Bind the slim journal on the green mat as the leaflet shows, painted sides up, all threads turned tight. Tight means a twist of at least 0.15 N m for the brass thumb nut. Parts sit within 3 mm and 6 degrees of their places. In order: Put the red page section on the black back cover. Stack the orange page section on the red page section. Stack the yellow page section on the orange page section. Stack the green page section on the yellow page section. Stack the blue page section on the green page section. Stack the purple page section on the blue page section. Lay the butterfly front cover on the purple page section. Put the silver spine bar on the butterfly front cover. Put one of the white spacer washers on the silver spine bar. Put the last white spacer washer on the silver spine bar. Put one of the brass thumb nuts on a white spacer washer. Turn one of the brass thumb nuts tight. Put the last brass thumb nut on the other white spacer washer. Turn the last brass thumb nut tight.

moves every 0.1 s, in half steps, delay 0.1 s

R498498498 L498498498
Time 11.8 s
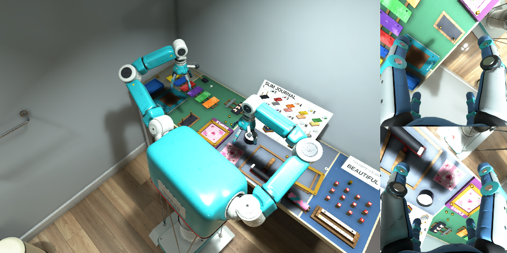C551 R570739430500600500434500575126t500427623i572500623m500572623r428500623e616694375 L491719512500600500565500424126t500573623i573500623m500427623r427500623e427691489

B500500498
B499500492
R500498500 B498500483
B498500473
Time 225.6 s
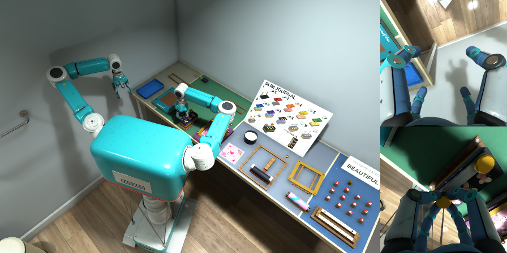C551 R490782500499600500571501430017t500485621i515500621m500515621r485500621e550728459 L400747523500600500466500406093t500553623i553500624m500447623r446500623e337691487

hold
hold
R500502496
R499500494
R502500496
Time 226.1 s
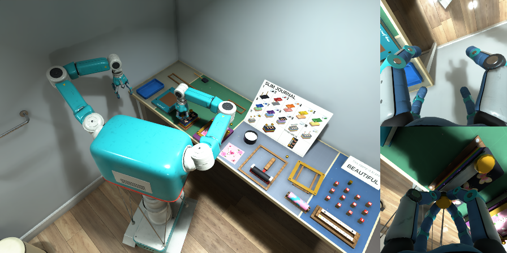C551 R490782500499600500571501430017t500485621i515500621m500515621r485500621e551728459 L400747523500600500466500406093t500553623i553500624m500447623r446500623e337691487

R502502500
R502500502
R500500502
R498500502
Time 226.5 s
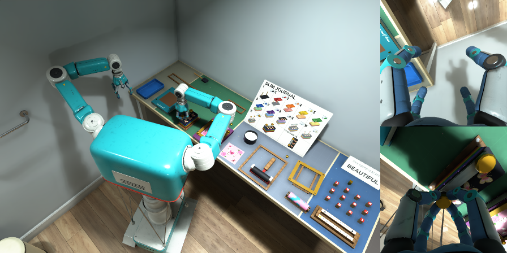C551 R490782500499600500571501430017t500485621i515500621m500515621r485500621e550728459 L400747523500600500466500406093t500553623i553500624m500447623r446500623e337691487

R498500498
R500498496
R502498496
R502498498
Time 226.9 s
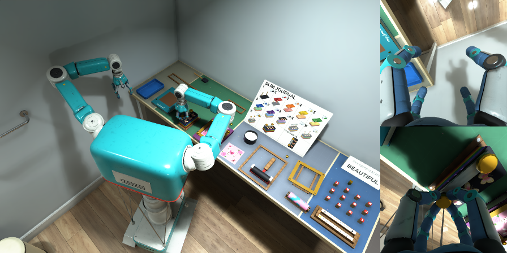C551 R490782500499600500571500430017t500485621i515500621m500515621r485500621e550728459 L400747523500600500466500406093t500553623i553500624m500447623r446500623e337691487

R500498500
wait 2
R500500498500498500500
R500502498
R500502498
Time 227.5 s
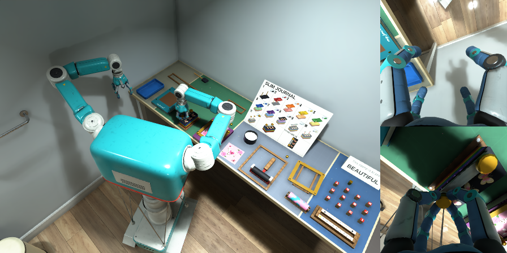C551 R490783500499600500572500430017t500485621i515500621m500515621r485500621e550729459 L400747523500600500466500406093t500553623i553500624m500447623r446500623e337691487

R500500498500508500500
R500500500502550500500
R500500500502594500500e498498502
R500500500500614500500
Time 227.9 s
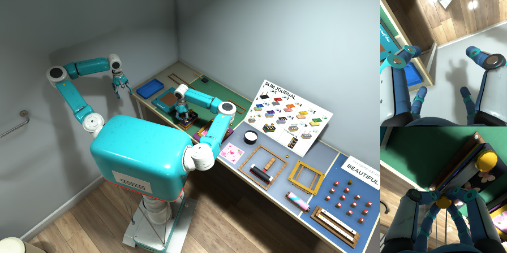C551 R490783500499600500553501415017t500485621i515500621m500515621r485500621e551729459 L400747523500600500466500406093t500553623i553500624m500447623r446500623e337691487

R500500500500620500500
R500500500500620500500
R500500500500620500500
R500500500500620500500
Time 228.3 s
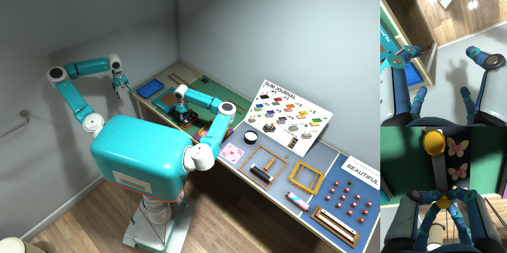C551 R490783500499600500468500405017t500485621i515500621m500515621r485500621e550730459 L400747523500600500466500406093t500553623i553500624m500447623r446500623e337691487

R500500500500620500500e500500500
R500500500500620500500
R500500500500620500500
R500500500500620500500
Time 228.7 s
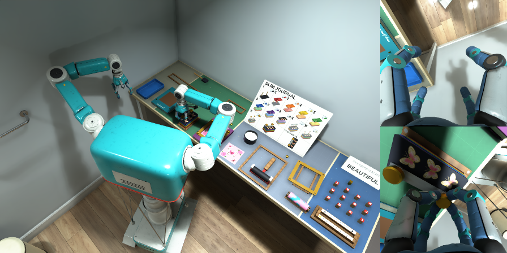C551 R490783500500600500406500466017t500485621i515500621m500515621r485500621e550731459 L400747523500600500466500406093t500553623i553500624m500447623r446500623e337691487

R500500500500620500500
R500500500502620500500
R500500500502620500500
R500500500500620500500
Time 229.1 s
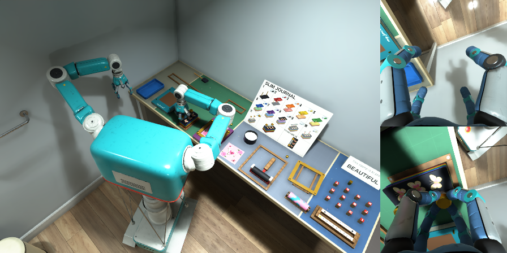C551 R490783500501600501414500552017t500485621i515500621m500515621r485500621e550733459 L400747523500600500466500406093t500553623i553500624m500447623r446500623e337691487

R500500500500618500500
R500500500500620500500e498506500
R500500500500620500500
R500500500502620500500
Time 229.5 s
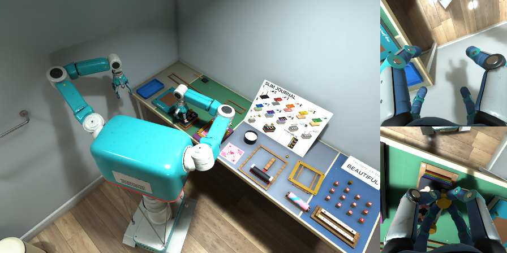C551 R490783500501600500486501599017t500485621i515500621m500515621r485500621e549735459 L400747523500600500466500406093t500553623i553500624m500447623r446500623e337691487

R500500500502618500500
R500500498500618500500
R500500500500620500500
R500500500502622500500e500512498
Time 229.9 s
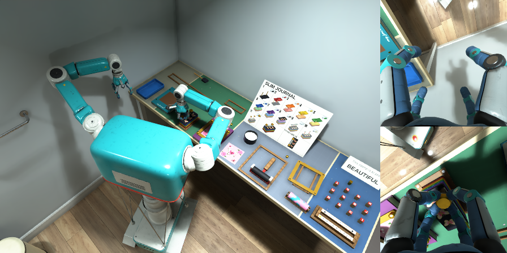C551 R490783500500600499567500574017t500485621i515500621m500515621r485500621e548738459 L400747523500600500466500406093t500553623i553500624m500447623r446500623e337691487

R500500500502622500500t500516490i476500485m500477486r523500486
R500500500500620502500t500506497i491500496m500492496r509500496
R502500500500612500500t500499500i501500500m500501500r499500500
R500500500500570500500t500498500i502500500m500502500r498500500
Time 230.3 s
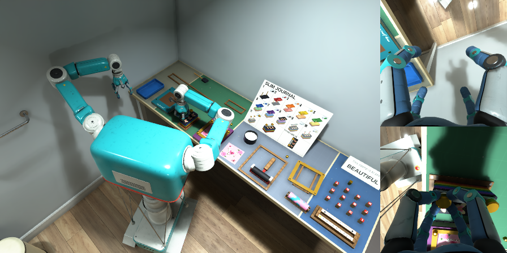C551 R490783500499600499600501494018t500484622i516500622m500516622r484500622e548741458 L400747523500600500466500406093t500553623i553500624m500447623r446500623e337692487

R500502500t500497500i503500500m500503500r498500500
Rr498500500
R500498498t500498500i502500500
R500496498502492500500m500501500r499500499
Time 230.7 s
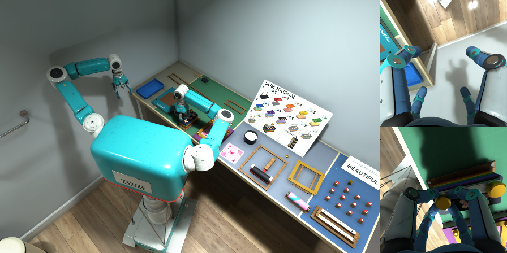C551 R490784500499600499596501474024t500481622i519500622m500519622r481500622e548742458 L400747523500600500466500406093t500553623i553500624m500447623r446500623e337692487

R500496498500452500500i501500500m500502500r498500500
R500496498500406498500t500498501i503500501m500503501r497500501e504480502
R498496498500384498500i503500501m500503501r497500501
R500496498500380500500t500497501i503500501m500503501r497500501
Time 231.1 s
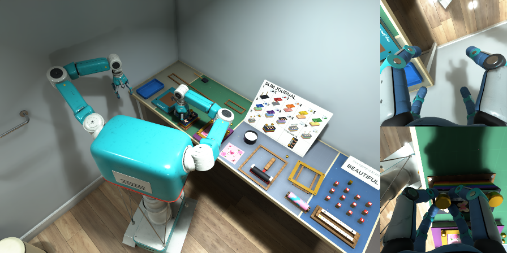C551 R490784500500600500598500520028t500479622i521500622m500521622r479500622e548739458 L400747523500600500466500406093t500553623i553500624m500447623r446500623e337691487

R500498500498380500500i502500501
R500498498498382500500
R498498498500380500500i501500500
R500496498500380500500i501500500
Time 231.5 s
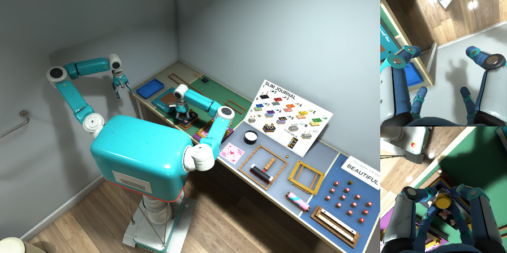C551 R490784500501600499547500588032t500477623i523500623m500523623r477500623e549737459 L400747523500600500466500406093t500553623i553500624m500447623r446500623e337691487

R500496498500380500500e502482502
R498496498500380500500m500501500
R498496498500380498500
R500496498500380498500
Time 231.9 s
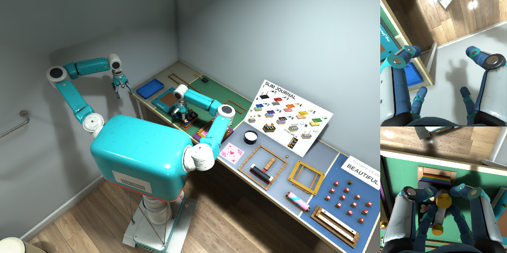C551 R490784500501600500461500592033t500477623i524500623m500523623r477500623e549734459 L400747523500600500466500406093t500553623i553500624m500447623r446500623e337691487

R500496498500380500500
R500498498498380500500
R500498500500380498500
R500496500500380498500
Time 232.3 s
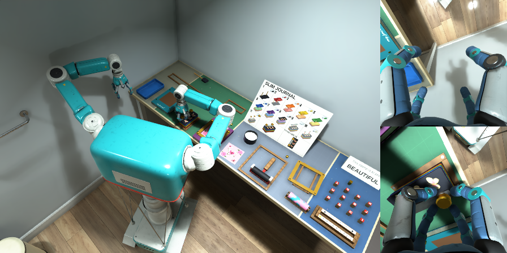C551 R490784500501600501404500527034t500477623i524500623m500524623r477500623e550732459 L400747523500600500466500406093t500553623i553500624m500447623r446500623e337691487

R500496498500380500500
R500496498498380500500e504488500
R500498498500380498500
R498496498500380500500
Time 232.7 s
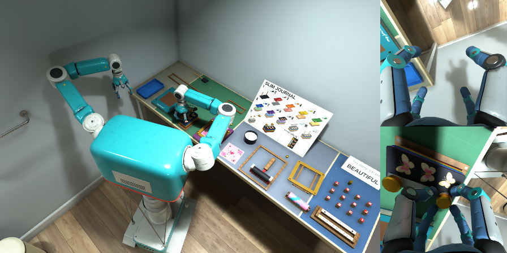C551 R490783500500600501419501442034t500477623i524500623m500524623r477500623e550730459 L400747523500600500466500406093t500553623i553500624m500447623r446500623e337691487

R500496498500382500500
R500496500500380500500
R500498498500380498500
R500498498500380498500t500504500i496500500m500497500r504500500e498488502
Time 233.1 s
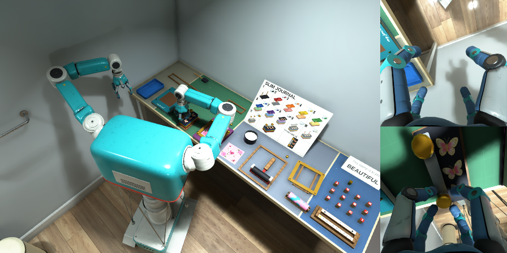C551 R490783500499600501494501400034t500477623i524500623m500524623r477500623e550729459 L400747523500600500466500406093t500553623i553500624m500447623r446500623e337691487

R500496498500382500500t500510500i490500500m500490500r510500500
R500496500500388500500t500506498i491500497m500492497r509500497
R500498498500428500500t500502500i498500500m500498500r502500500
Rt500502499i497500499m500497499r504500498
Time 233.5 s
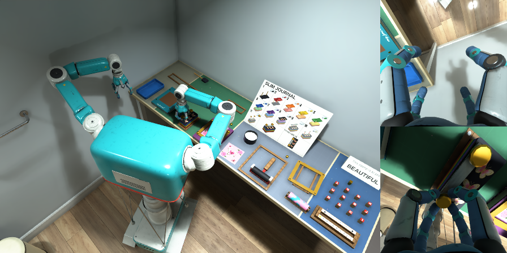C551 R490783500499600500569501428021t500483622i517500622m500518622r483500623e550728459 L400747523500600500466500406093t500553623i553500624m500447623r446500623e337692487

R500496498500496500500t500512495i484500493m500484493r517500492
Rt500520489i472500482m500472483r529500482
R500498498500508500500t500522486i469500477m500469478r532500477
R498498498500550500500t500516491i476500485m500477486r525500485
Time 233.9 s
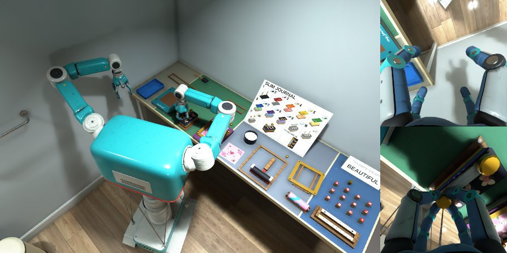C551 R490783500499600500572501431017t500485622i515500622m500516622r484500622e550728459 L400747523500600500466500406093t500553623i553500624m500447623r446500623e337692487

R498498498500594500500t500515492i478500487m500479488r523500487
R498498498500616500500
R498498498502618500500
R498498498502618500500t500517490i475500484m500476485r526500484e500500500
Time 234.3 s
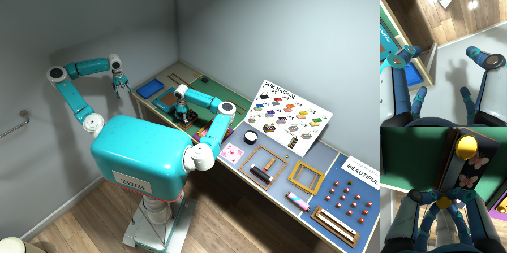C551 R490783500500600500512500401017t500485622i515500622m500516622r484500622e550730459 L400747523500600500466500406093t500553623i553500624m500447623r446500623e337692487

R498498498500620500500t500519488i472500481m500473482r528500481
R500498498500620500500t500522486i470500478m500470479r531500478
R500498498502620500500
R500498498502622500500t500519488i473500481m500473482r528500481
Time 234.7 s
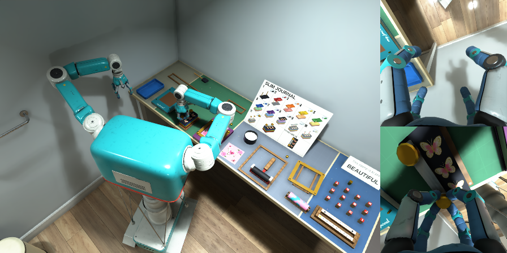C551 R490783500500600501431501428017t500485622i515500622m500516622r485500622e550730459 L400747523500600500466500406093t500553623i553500624m500447623r446500623e337692487

R500498498500620502500t500515491i478500487m500479487r522500486
R500498500500620502500e498504500
R500498500500618500500r523500486
R500498500500620500500
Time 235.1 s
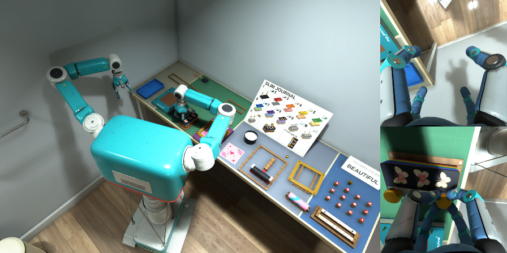C551 R490783500500600500400500509017t500485622i515500622m500516622r485500622e550732459 L400747523500600500466500406093t500553623i553500624m500447623r446500623e337691487

R500500500502620500500
R500500500502620500500t500517490i475500484m500475485r525500484
R500498500500620500500t500519488i472500481m500473482r528500481
R500498500500620500500t500521486i470500478m500470479r531500478e498506500
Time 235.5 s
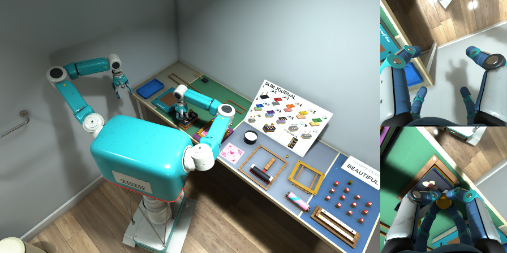C551 R490784500501600500444500583017t500485622i515500622m500516622r485500622e549734459 L400747523500600500466500406093t500553623i553500624m500447623r446500623e337691487

R500498500502620500500
R500498500502620500500
R500498500500620500500
R502500500500622500500
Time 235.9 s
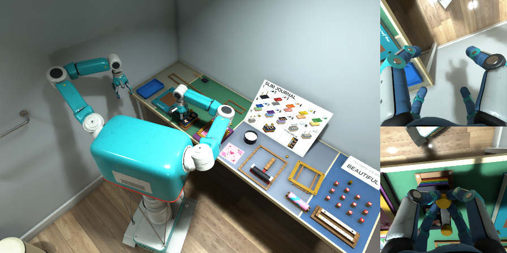C551 R490784500501600499529500596017t500485622i515500622m500515622r485500622e548736459 L400747523500600500466500406093t500553623i553500624m500447623r446500623e337691487

R502500498502620500500e502510498
R502498498502620500500
R502498498502620500500t500516490i476500485m500477485r524500484
R500500498500620500500t500506497i491500496m500491496r509500496
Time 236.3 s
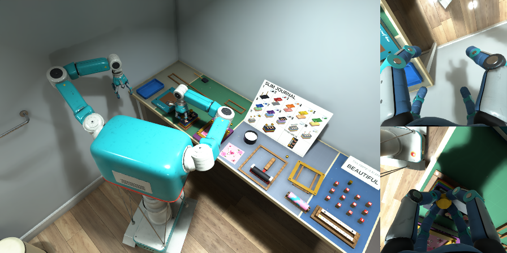C551 R490784500500600499593500538017t500485622i515500622m500515622r485500622e548739458 L400747523500600500466500406093t500553623i553500624m500447623r446500623e337692487

R500500498500612500500t500499500i501500500m500501500r499500500
R500500498500570500500t500498500i502500500m500502500r498500500
R500500498500526500500t500497500i503500500m500503500r497500500
Rt500497500i503500500m500504500r497500500
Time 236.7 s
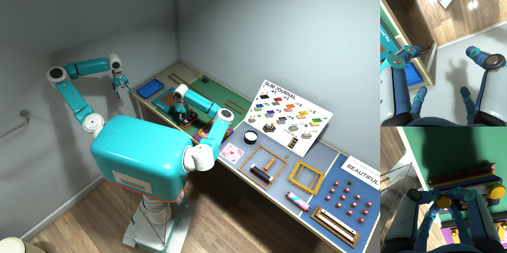C551 R490784500500600499597500474022t500483622i517500622m500518622r482500623e548742458 L400747523500600500466500406093t500553623i553500624m500447623r446500623e337692487

Rt500495500i505500500m500505500r495500500
Rt500496501m500504501
R500496498502492500500t500497501i504500501
R500496498500450500500
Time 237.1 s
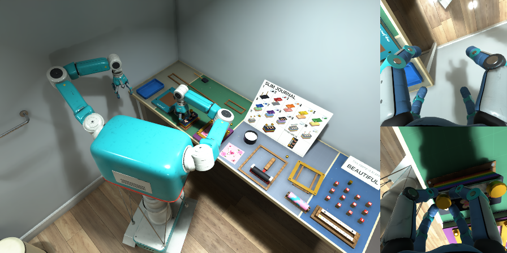C551 R490784500500600499597500475031t500478623i522500622m500522622r478500623e548742458 L400747523500600500466500406093t500553623i553500624m500447623r446500623e337692487

R500496498500406500500t500499500m500501500e504482502
R498496498500386500500m500501500
R500496498500382500500
R500498500500380500500
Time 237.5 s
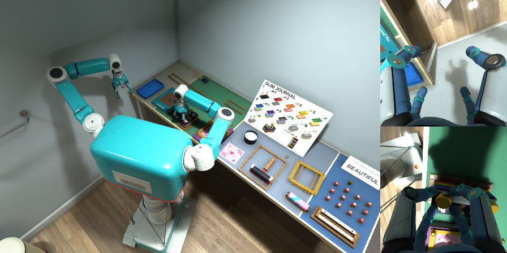C551 R490784500500600500591500541033t500477623i523500623m500523623r477500623e549738458 L400747523500600500466500406093t500553623i553500624m500447623r446500623e337691487

R500498500500380500500
R500496498498380498500
R498496498500380498500e502482502
R498496498500380500500
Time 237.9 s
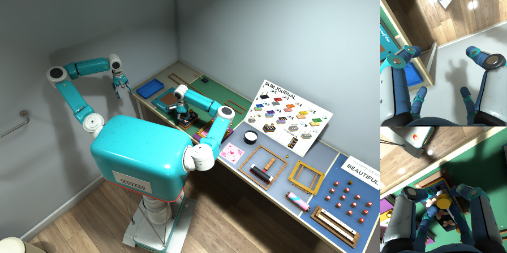C551 R490784500501600500525500597034t500477623i523500623m500524623r477500623e549735459 L400747523500600500466500406093t500553623i553500624m500447623r446500623e337691487

R500498498498380500500r499500500
R500496498500380500500
R500496498500382500500
R500496498500380498500
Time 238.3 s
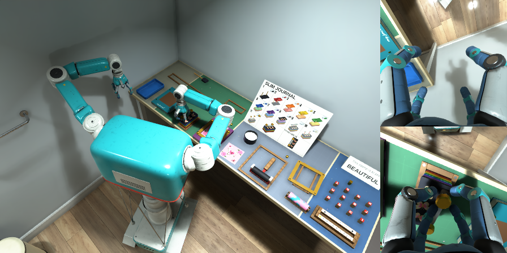C551 R490784500500600501441500580034t500477623i523500623m500524623r476500623e550733459 L400747523500600500466500406093t500553623i553500624m500447623r446500623e337691487

R500498500500380498500
R500498498500382500500e504488500
R500496498500382500500
R500496498500380498500
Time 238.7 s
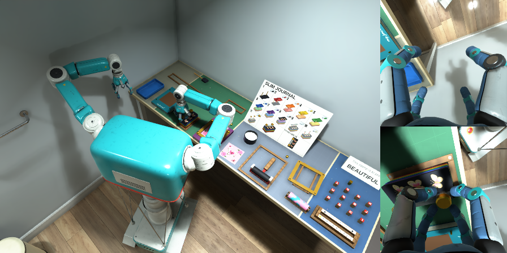C551 R490784500500600501400500504034t500477623i523500623m500524623r476500623e550731459 L400747523500600500466500406093t500553623i553500624m500447623r446500623e337691487

R498498500500380498500
R500498500500380500500
R500496498498382500500
R500496498500382498500
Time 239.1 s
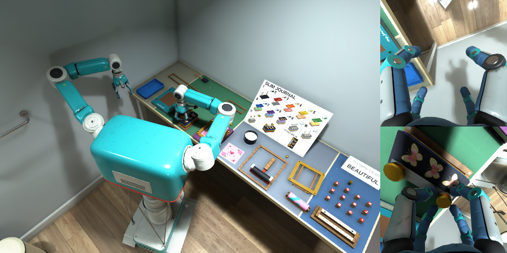C551 R490784500499600501434501425034t500477623i523500623m500524623r476500623e550730459 L400747523500600500466500406093t500553623i553500624m500447623r446500623e337691487

R500498498500380498500e502486500
R500498498500380500500
R500496498500380500500t500504500i496500500m500496500r503500500
R500496498500380500500t500510500i490500500m500490500r511500500
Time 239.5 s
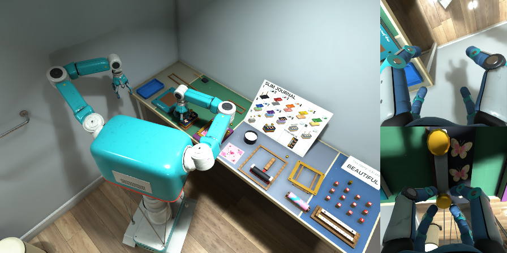C551 R490784500499600501517501401033t500477623i523500623m500524623r476500623e550728459 L400747523500600500466500406093t500553623i553500624m500447623r446500623e337691487

R500496498500388498500t500506498i491500496m500491497r508500497
R500496498500430498500t500502500i497500500m500498500r501500500
R498498498500474500500t500503499i496500499m500497499r503500499
Rt500512495i484500493m500484493r516500493
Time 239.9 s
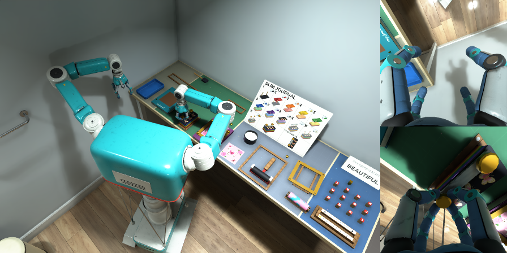C551 R490783500500600500572500431022t500482623i517500623m500518623r482500622e550728459 L400747523500600500466500406093t500553623i553500624m500447623r446500623e337691487

Rt500520489i472500483m500472483r527500484
R500498498500508500500t500516491i476500485m500476486r522500487
R500498498500550500500r522500487
R500498498500594500500t500516491m500477486
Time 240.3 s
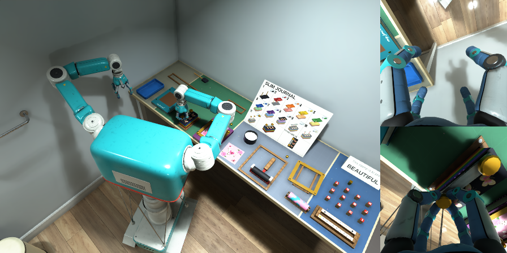C551 R490784500499600500568501427017t500485622i515500622m500516622r484500622e550728459 L400747523500600500466500406093t500553623i553500624m500447623r446500623e337691487

R498498498500616500500i476500485m500476485r523500486e500502500
R498498498500620500500t500517490i475500484
R498498498502620500500t500518489i474500483m500474483r525500484
R498498498502620500500t500519488i472500481m500472481r527500482
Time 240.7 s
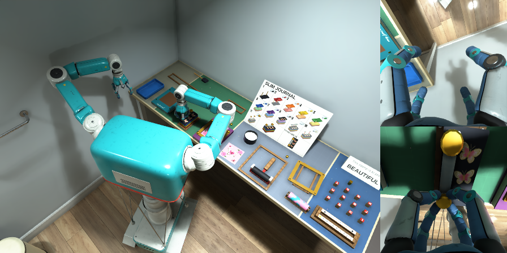C551 R490784500500600500490500400017t500485622i515500622m500516622r484500622e550729459 L400747523500600500466500406093t500553623i553500624m500447623r446500623e337692487

R498498498500620502500t500521486i470500478m500470479r529500480
R500498498500620502500t500522486i469500477m500470478r529500479e498506500
R500498498500620500500
R498498498502620500500t500521486i470500478
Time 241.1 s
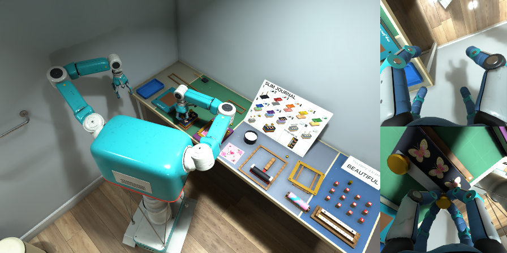C551 R490784500500600501417500445017t500485622i515500622m500516622r485500622e550731459 L400747523500600500466500406093t500553623i553500624m500447623r446500623e337691487

R498498498502620500500
R500498498500620500500e498504500
R500498498500620502500
R500498500500620500500
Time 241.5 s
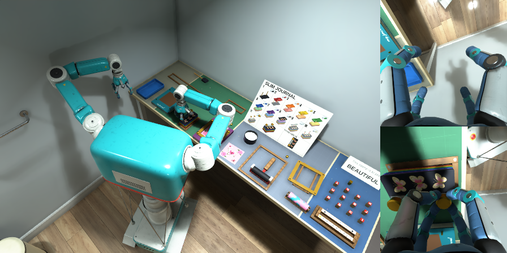C551 R490784500501600500405501530017t500485622i515500622m500515622r485500622e550732459 L400747523500600500466500406093t500553623i553500624m500447623r446500623e337691487

R500498500500620500500
R500498500502622500500
R500498498502620500500e500506500
R500498500502620500500
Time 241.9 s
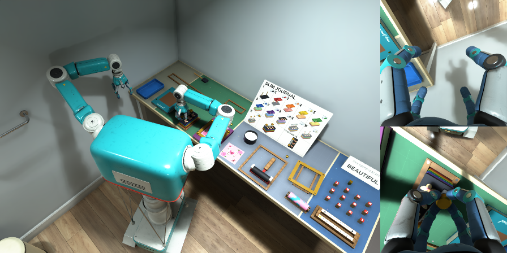C551 R490784500501600500464500593017t500485622i515500622m500515622r485500621e549734459 L400747523500600500466500406093t500553623i553500624m500447623r446500623e337691487

R500498500500620500500
R500498498500620500500
R500498498502618500500
R500498498502620500500
